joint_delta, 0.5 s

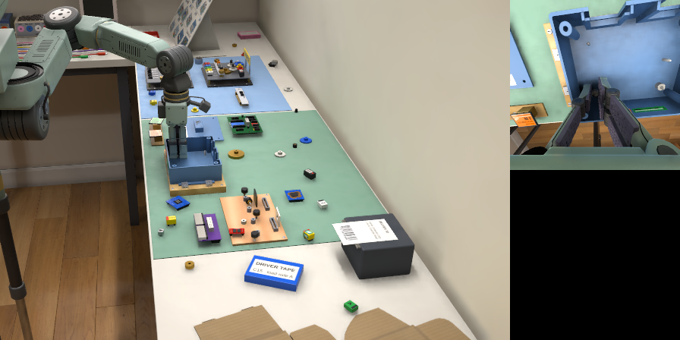R joints -82 106 84 127 74 86 -40, 585 106 822, 0 0 -100, -9 -100 0, 11. Torso joints 568. Base. Camera 521 -1390 1578, 16 86 -48, 99 -17 2

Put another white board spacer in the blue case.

R500500500500500500500515 B500500500
